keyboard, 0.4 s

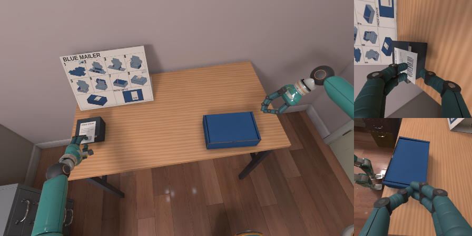R 363 720 473, -62 78 -9, -26 -9 96, 0, tips 0 -6 144, 12 3 146, -12 3 146. L -468 790 357, -11 64 76, 10 77 -63, 22, tips 0 20 145, 12 -19 146, -12 -19 146. Base. Camera 880, -4 85 52, 100 5 0

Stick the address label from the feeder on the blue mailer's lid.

L> a2 f5 w16
